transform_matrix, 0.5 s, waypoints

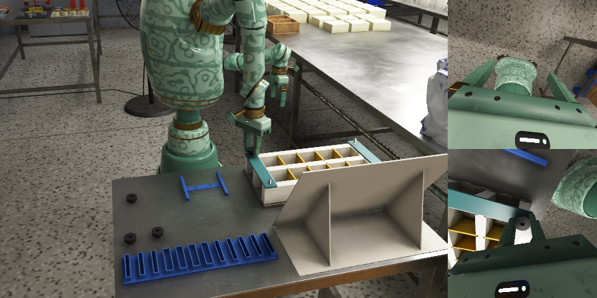R 123 -519 892, 0 0 -100, -50 87 0, 29. L 411 14 836, 0 0 -100, 0 -100 0, 110. Base. Camera -262 -1676 1545, 22 86 -47, 97 -24 1
right matrix: -0.867 -0.499 0.000 0.123 -0.499 0.867 0.000 -0.519 0.000 0.001 -1.000 0.892; gripper: 0.029
left matrix: 1.000 0.001 -0.001 0.411 0.001 -1.000 -0.001 0.014 -0.001 0.001 -1.000 0.836; gripper: 0.110
base: 0.000 0.000 0.000

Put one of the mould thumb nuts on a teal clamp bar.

right matrix: -0.889 0.458 0.007 0.123 0.458 0.889 0.004 -0.519 -0.004 0.007 -1.000 0.888; gripper: 0.000
left matrix: 1.000 0.000 0.000 0.411 0.000 -1.000 0.001 0.013 0.000 -0.001 -1.000 0.836
